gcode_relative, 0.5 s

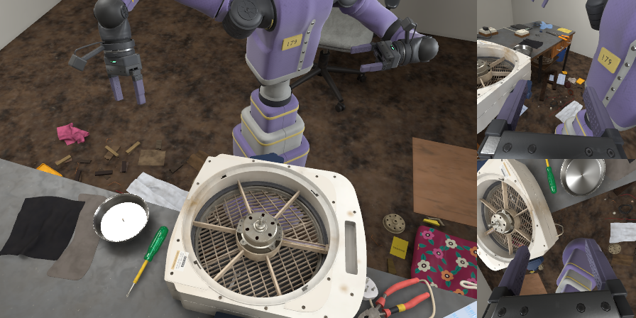R 175 -517 1078, 41 -12 -90, -81 -50 -30, 68. L 267 78 1045, -32 -94 -7, -95 32 2, 68. Camera 843 -578 1636, -55 28 -78, 45 89 0

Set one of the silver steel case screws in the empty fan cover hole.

T1 G91 G1 X-0.1 Y-0.1 Z-21.6
T2 G91 G1 X-0.5 Y0.7 Z-21.9
